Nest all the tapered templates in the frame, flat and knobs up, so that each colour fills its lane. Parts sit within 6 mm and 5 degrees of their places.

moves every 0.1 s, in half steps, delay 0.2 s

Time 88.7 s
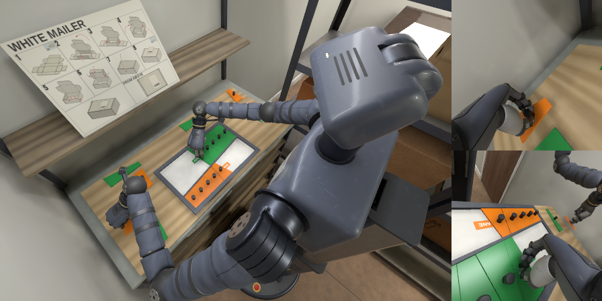C556 R472709389499600500482499402021t514528624i524563625m506564625r490542556l478541551e551656407 L407700306500600500587500550006t515466624i524445626m506445625r490459557l479459552e464664246

R523456523500504500500r500499503l500500503 L581500561500568500500t501490497i498506498m500504498r500498499
R543476549500510500500r500500502l500500503 L582500560500570500500t501491498i499506498l500499499
R566490575499514498500r500500502l500500502 L584500562500570500500t501492498i499505498m499503498r500499500e500490477
R584498594499516498500 L582498563502570499500t501493498
R591500602500518500500r500500502 L582498563502570499500i499504498m500502499r500500501l500501501
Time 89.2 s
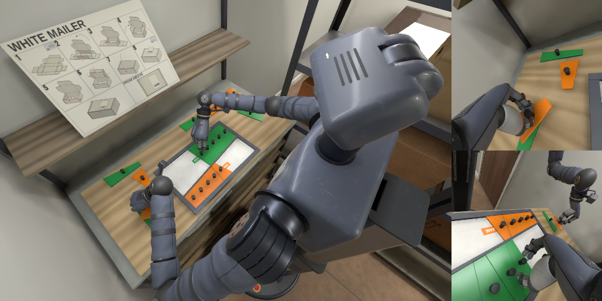C556 R481699398499600500476500403036t514522624i524572625m507572625r490541563l478540557e561654415 L429700321499600499599501489007t515467624i524445626m506445625r490457556l478458551e466664239

R592500603500520500500r500500502l501500501 L582500560500570500500r500501501
R591500602499520498500 L580500560500570500500t502491497i499505498m500503499
R591502602499518498500 L578498561502570499500t502490497i498507498m500505498
R592502603501518497500l500499501 L579500562501570497500t502489497r500499499l501499500
R592500603502518499500e567468518 L582500563501570497500t502488496i498508497m499506497e479494531
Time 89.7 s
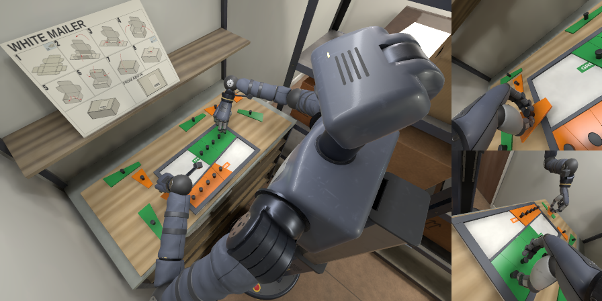C556 R504699424499600500460499408036t514522624i524572625m507572625r490541565l479540559e582652422 L449699336499600500575500434007t515466624i524444626m506444625r490458557l478459552e465663239

R591500602500520500500 L582500563502570499500l500499499
R591500602499520498500 L579498562502570499500t502489497m499505498
R585506596501518497500 L579498562500570500500
R575514586502516499500 L579500562500570500500t502487496
R554526559500510500500 L580500564501570497500t502487496
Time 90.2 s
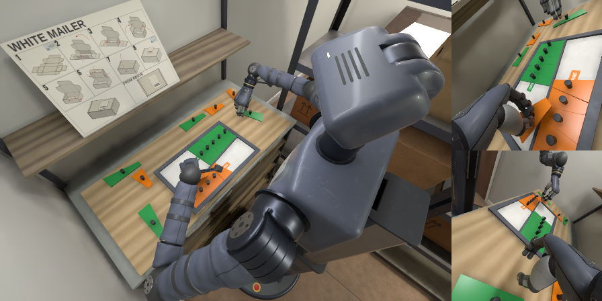C556 R532700454500600500443500418036t514522624i524572625m507572625r490540566l478539560e600643426 L474699355499600500511500401006t515466624i524445625m506445625r490457556l478458551e460662253

R529532534500506500500 L579498562501570497500t502488496
R511528514 L579498562500570500500t502489497m500504498
R502518503 L579500562500568500500
L577504559502566499500
R499502498 L571510553502562499500i498507498
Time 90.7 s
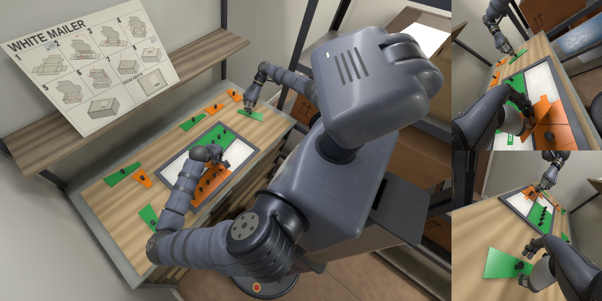C556 R540707463500600500438499421036t514522624i524572625m507572625r490540566l478539560e600644426 L497700372499600499447499415006t515466624i524445625m506445625r490457556l478458551e457659278

L553522538500546500500m500503499
L530528524500526500500
L512526509502512499500t502490497
L503516501t502492498i498506498
L499508498m500503499
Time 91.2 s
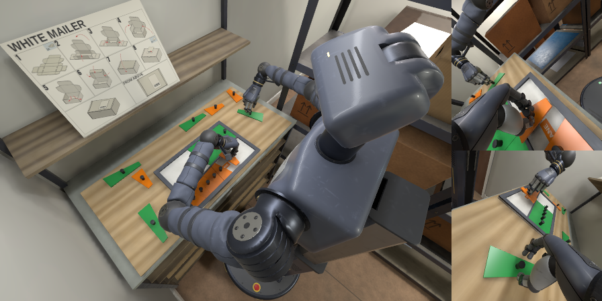C556 R540707464500600500438500421036t514522624i524572625m507572625r490540566l478539560e599644426 L509705381500600500420500440006t515466624i524444626m506445626r490457556l478458551e463659294

Lt501493498m500502499l501501501
Lt501493498i499506498r500501501
Lt501494498i499505498
R500502500t501503500i500497500m500496500 L499500498500498500500m500501499r500501502l500500501
R500510500t501504500i500496500 L498504501502492499500l500500501
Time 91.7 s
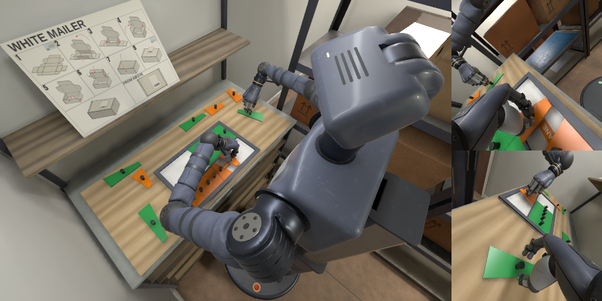C556 R540707463500600500438500421036t514522624i524572625m507572625r490540566l478539560e599644426 L509706381500600500420500440007t515467624i524444626m506445626r490458557l478459552e463659294

R500520500m500496500 L499508503505488497500t501491498i499506498m500502499
R500526500t500503500i500496500m500496500 L500514500504492495500t502489497i498507497m500504498r499499499
R502524499t500503500i500496500m500496500 L499518498503496498500t502487496i498508497m500505498l500500499
R502516499m500496500 L498516497t502488496r500499498
R499510498t500503500i500496500m500496500 L494510494m500504498l500499499
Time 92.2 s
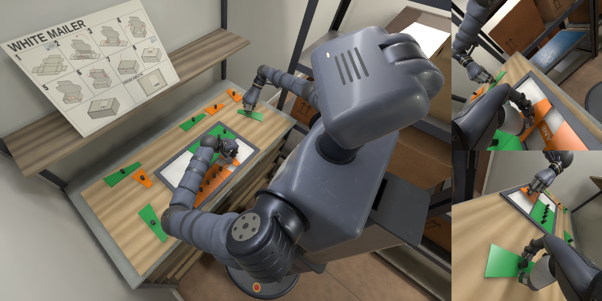C556 R540712463500600500438500421025t515526624i524566625m507566625r490540566l478539560e597646425 L509709381502600503425504434006t515466624i524444626m506445625r490457557l478459552e464662291

Rt500503500i500496500m500496500 L487506482t502489497
Ri500496500m500496500 L479502473
R500498500t500503500i500496500m500496500 L478500471
Rt500503500i500496500m500495500 L482500478
Rt500503500i500496500 L490502487
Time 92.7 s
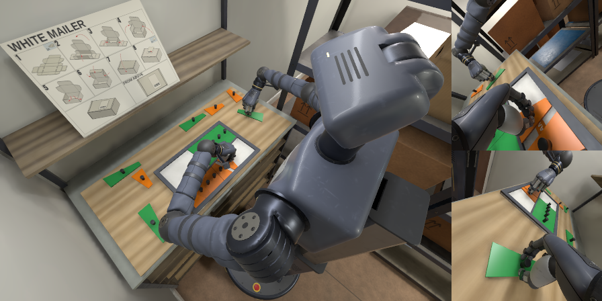C556 R540713463500600500438500421016t515530624i524561625m507561625r490540566l478539560e597646425 L505711377502600504425504434006t515466624i524444626m506445625r490457556l478458551e463662287

Rt500503500 L497504495t502490497
Rt500501500i500501500 L500502500m500503499
Rt500505499i499499500m499497499r500500499l501500499
Rt500507498i499498499m499496498r500500497l501501497
Rt500508498i499496499m500495498
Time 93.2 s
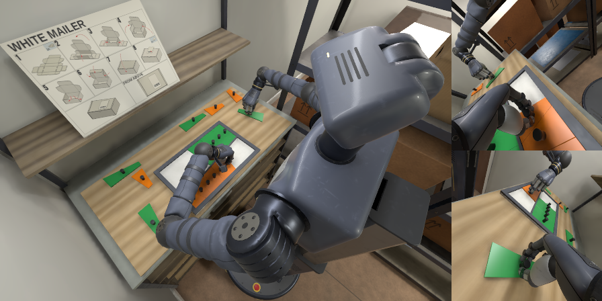C556 R540713463500600500438500421010t515532624i523558625m506558625r490540565l478539560e597646425 L504711375502600503425504434006t515466624i524444626m506445625r490457556l478458551e461662283

R500498500t501509498i500496499m500494498r500500497l501500497 Lt501493498i499506498m500502499
R500484500r500500497l501500498 Lt500498500i500502500m500501500
R500468500i500496499l501500498 L500498500t500501500i500499500m500499500
R499448498t500509497m500494497r500500497l500500498 Lt500502500i499498500m500498500
R496438493m500493497l500500498 L500496500t500503500i500497500m500496500
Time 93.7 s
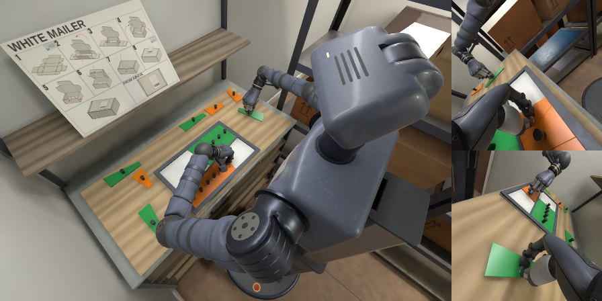C556 R540710463500600500438500421008t516534624i524556625m506557626r490540561l479540555e598645425 L504711375502600503425504434008t515467625i525444626m506444626r490457556l478458551e461662283

R482450478500502500500t500511496i499496498r500501497l500500498e522482506 L500486500t500504500i500496500m500495500
R464472459500506500500t500513496i499495498m499492496l500501498e519494500 L499474498t500511500i500486499m500486500r500502503l501502503
R442488434499510498500r500501498e512508493 L499458498t500510500i499486499m500487500r500503504l500501503
R425496414500512500500r500501498l500501499e506518490 L492448498499496498500t500506500i499490500r500502507l500501504
R419500406500512500500l500501499 L473458493499482498500
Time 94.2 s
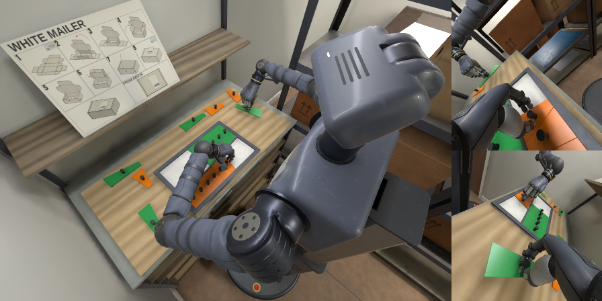C556 R532699455500600500435500424007t516534624i524555625m506556625r490541557l478540552e604643426 L504706375502600503425504434031t515477625i524431625m506431625r490459559l478459553e460660284

R419500404500512500500r500501499 L451476488499468498500r500500504l501502504
R417498403498512501500 L427490483499452498500
R418500405498514501500 L408498478497438499500r500500502l501501503
R418500405500514500500 L398500477497432499500
R418498405501512502500 L396500478497430499500
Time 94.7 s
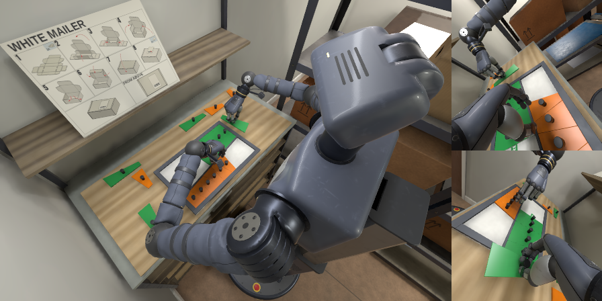C556 R509700429501600500427500432007t516534624i524555625m506556625r490542556l478541551e598650422 L488699371502600503453503412036t515479624i523427626m506428626r490460565l479461558e456658273

R419498406501512502500 L399500479497430499500
R419500406500514500500 L399500479498432501500
R418500405498514501500 L398500477498432501500
R418498405498512501500 L398500477497430499500
R419498406501512502500 L398502477497430499500
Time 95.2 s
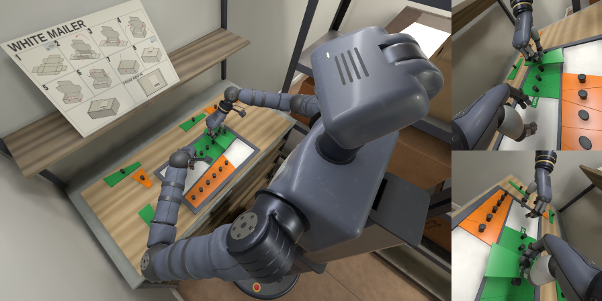C556 R488700405501600500419501441007t516534624i524555625m506556625r490542556l478541551e586657418 L462699366502600502510502401036t515479625i523427626m506428626r490460566l479461559e456659262

R420500405501514502500 L399502479498430501500
R422506409500512500500 L399500479498432501500e503504512
R430512418500510500500 L399500479498432501500e499500522
R448522440501508502500 L399500479497430502500
R470528465501506502500 L402502479497430502500
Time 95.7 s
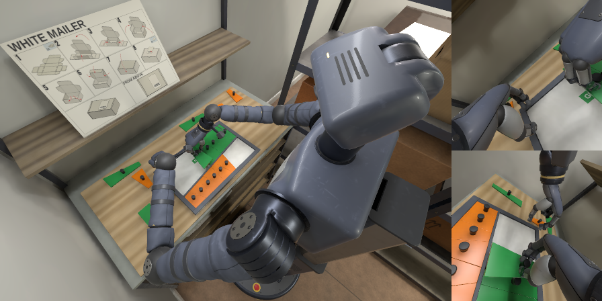C556 R464701378501600500413501451007t516534624i524555625m506556625r490542556l478541551e561664405 L431699359501600502574500433036t515479625i523427626m506428626r490460566l479461559e458661262

R489526486 L407506481498436501500
R498516497 L416512485498442501500
L442524488498458501500
L468532493498478501500
L487530498498492501500
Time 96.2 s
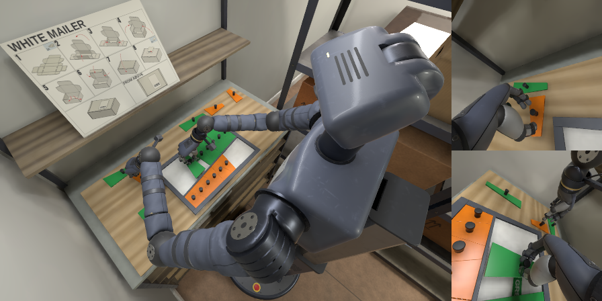C556 R460706373500600500412500453007t516534624i524555625m506556625r490542556l478541551e558666401 L407702354500600500598500482036t515479625i523427626m506428626r490460566l479461559e458661273

L497518499
L503508501500500500500
R501500502
hold
hold
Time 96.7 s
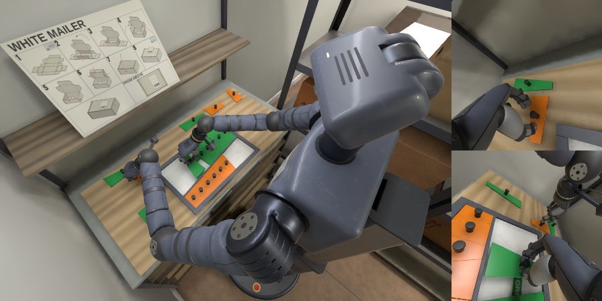C556 R460706373500600500412500453007t516534624i524555625m506556625r490542556l478541551e558666401 L405707354500600500599500486036t515479625i523427626m506428626r490460566l479461559e459662274

R499504498497496502500 L500512500t500495500i500506500m500505500
R497510499495494503500 L500524500t500494500i500507500
R498516501494496501500 L502526499i500507500m500506500
R500518500 L500522500t500495500i500507500m500506500
R504514502 L500516500t500495500i500507500m500506500
R509510507 L502510499t500495500i500507500m500506500
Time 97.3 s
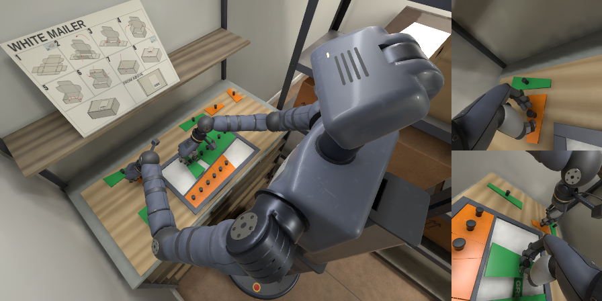C556 R460708373499600497413498451007t516534624i524555625m506556625r490542556l478541551e558666400 L405711354500600500599500486025t515474625i523434626m506433626r490460566l479461559e460663275

R515506517 Lt500495500i500506499m500506500
R522502524 Lt500495500m500505500
R521498527 Lt500495500
R518500522 Lt500497499i500503499m500502499
R510502513 L500500500t501492497i499505498m500504497r500500498l500500499
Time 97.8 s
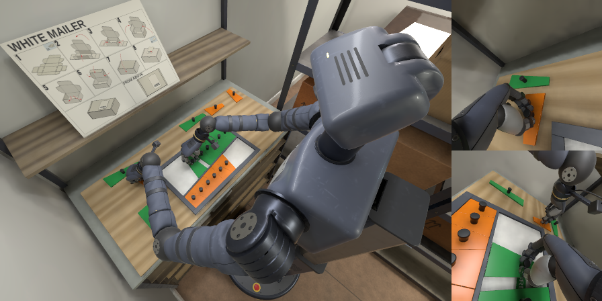C556 R463711377499600497413497451007t516534624i524555625m506556625r490542556l478541551e562667403 L406713354500600500599500486010t515467625i524443626m506442626r490460566l479461559e461663275

R503504505 Lt501488495i498507497m499506496r500500497l501500497
Lt501487496
Lt501487496i499507498r500500497l501499497
Lm500505498r500500497
Ll500500498
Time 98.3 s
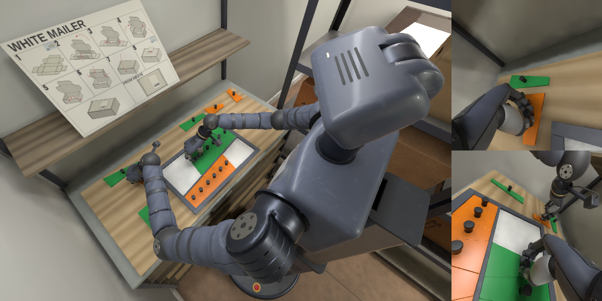C556 R465711380499600497413497451007t516534624i524555625m506556625r490542556l478541551e564666403 L406713354500600500599500486007t515466624i523444625m506443624r490460563l479461557e461663275

Rt500510497m500494498r500501500 L500498500r500500497l500500498
R500500500t500503499i499499499m500498499 L500484500l500500498e491492496
Rt500499500i500501500m500501500r500499500 L500468500t502487496r500499497l500499498
Rt500498500i500502500m500502500r500499500 L500448500l500499498
R502496499t500497500i500503500m500503500 L504438502500504500500
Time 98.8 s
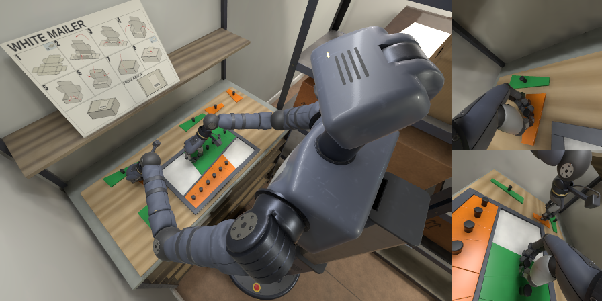C556 R465711380499600497413497451008t516534624i524556625m506557626r490543556l478541551e564666403 L406711354500600500599500486007t515465624i524444625m506443625r490460559l479460553e459662274

R502486499t500496500i500504500m500504500 L520450507500516500500r499499499l500499499
R500474500t500488500i500514500m500514499r500500503l500499501 L539472511500530500500
R499458503t500491501i500513501m500512500r500499504l501498505 L560490518500548500500
R498446508500502500500t500494500r500499507l500499504 L575498525500564500500r500499499
R497458534500508500500l500499503 L582498528500570500500e493494465
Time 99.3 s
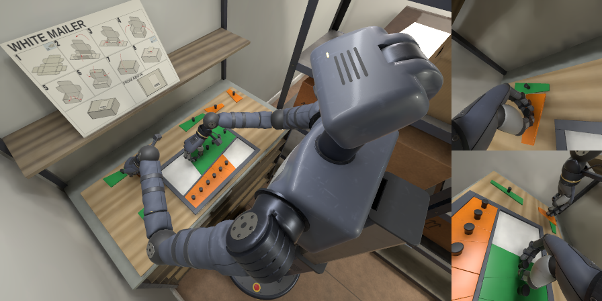C556 R465707380499600497413497451027t516525624i524566625m506567625r490542558l478541552e563665405 L412699356500600500595500470006t515465624i524444625m506443625r490458557l478459551e458661270

R492476565500518500500i500501500r500499504l500500502 L585500529500570500500e492490470
R487490599502528499500 L586500530502570499500
R483498620502532499500r500500502l501500502 L587502529501572497500
R484502629501536497500 L586500528499572498500
R483500631502538499500l500500502 L585498529500572500500
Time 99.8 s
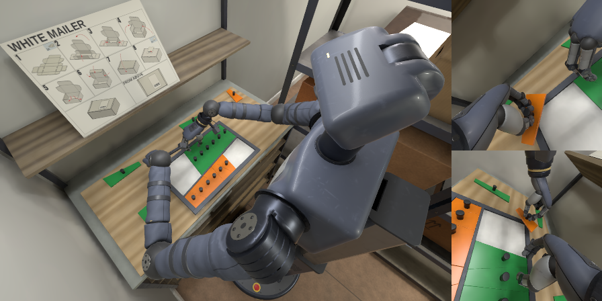C556 R463699397499600498406498465035t515522624i524572625m506572625r491540564l478539557e564661410 L435699363500600500557500418006t515465624i524444625m506443625r490458556l478459551e456659263

R482500630502536499500l500500502 L585500529502572499500
R484500629502536499500 L586500530501570497500i498508497
R484504621504534500500 L584500531499570498500
R486514609504532500500 L586500530500572500500
R490524576502522499500 L585498529502572499500
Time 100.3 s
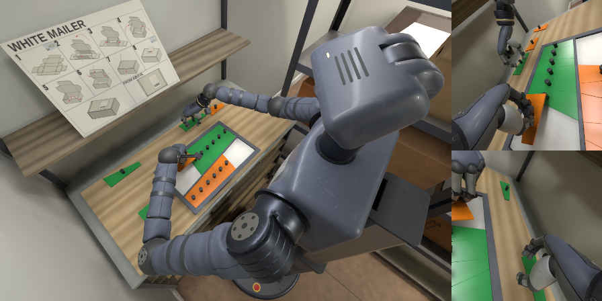C556 R459700429500600498400500496035t515522624i524572625m506572625r491540566l479539559e559655413 L456700370500600500499500400006t515465624i524444625m506443625r490458556l478459551e454657267

R494532541502512499500 L585498529501570497500
R496528516 L585500529499570498500
R498518504 L586500528500572500500
R500508500501500502500 L586498528500572500500
L585498529500570500500
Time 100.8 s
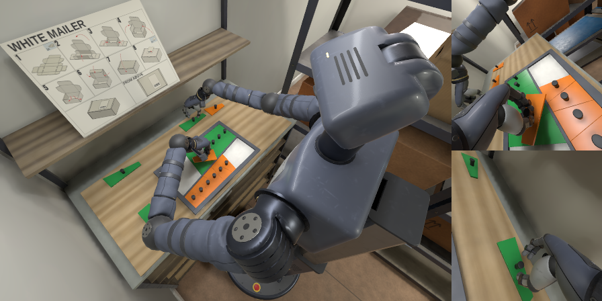C556 R456706447501600499401501514035t515522624i524572625m506572625r491540566l479539560e551651412 L482700379500600500431500428006t515465624i524444625m506443625r490458556l478459551e456654287

L585498529500570500500
L585500529500570500500
L583506525500568500500e548470592
L575512525502562499500e543456588
L552522518502546499500e537464566
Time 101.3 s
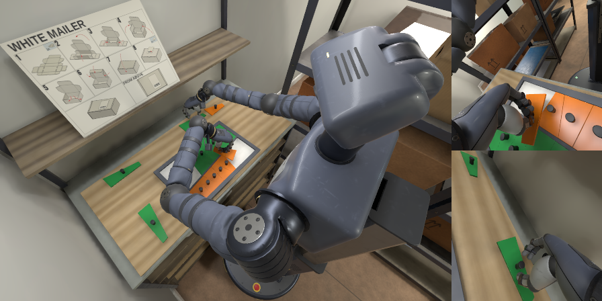C556 R456707447500600500401500514035t515522624i524572625m506572625r491540566l479539560e552651412 L506700386500600499401500487006t515465624i524444625m506443625r490458556l478459551e467649313

L529528510500528500500e534486541
L512524504500512500500
L504516500
hold
L499502498
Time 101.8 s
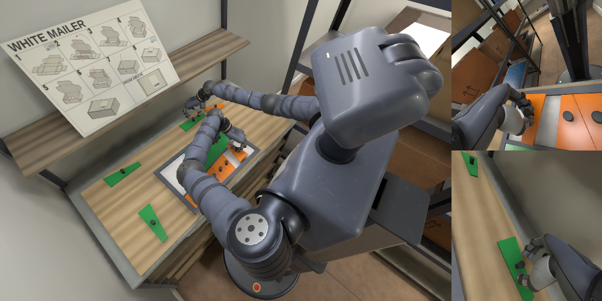C556 R457707447500600500401500514035t515522624i524572625m506572625r491540566l479539560e552651412 L516706390500600499402500517006t515465624i524444625m506443625r490458556l478459551e475645323

hold
hold
Re501494506
Re504484514
Re507476519
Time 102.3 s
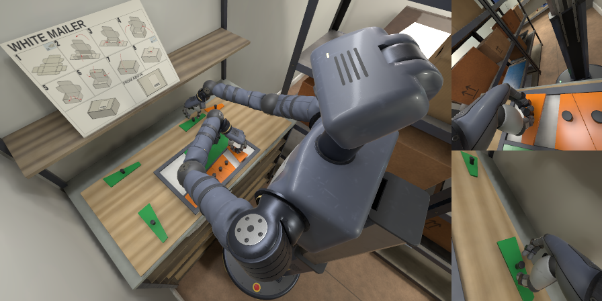C556 R457707447500600500401500514035t515522624i524572625m506572625r491540566l479539560e552651412 L516706390500600500401500517006t515465624i524444625m506443625r490458556l478459551e475646323

Re506474522
Re506474522
Re503472521 Lt503487496i497509497m500504499
Re501470518
Re499470517
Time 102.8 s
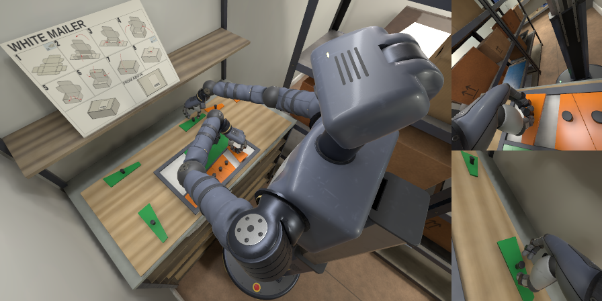C556 R457707447500600500401500514035t515522624i524572625m506572625r491540566l479539560e553645417 L516706390500600500401500517006t515465624i524444625m506443625r490458556l478459551e475646323

Re498470515
Re497470514
Re496470512
Re494470510
Re493474509
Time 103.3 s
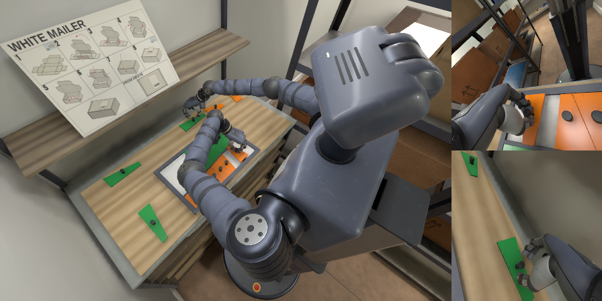C556 R457707447500600500401500514035t515522624i524572625m506572625r491540566l479539560e553635422 L516706390500600500401500517007t515465624i523444626m506443625r490458556l478459551e475646323

Lt502488496i499509496
hold
hold
R500512500t500504500i500495500m500495500 L500506500499496498500
R500522500 L500512500495494496500
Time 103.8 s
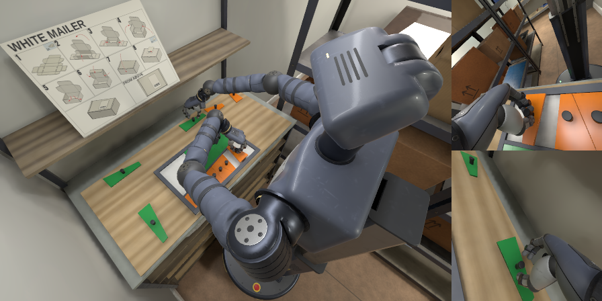C556 R457707447500600500401500514035t515522624i524572625m506572625r491540566l479539560e552632423 L516706390500600500401500517006t515465624i524444625m506443625r490458556l478459551e475646323

R501526497t500504500i500495500m500495500 L498516501495496496500
R500524500t499504500i500494500m500494500 L500518500498498497500
R500518500i500495500m500495500 L498516497
R500508500t500503500i500494500m500494500 L495510491
Rt500504500i500494500m500494500 L487504482
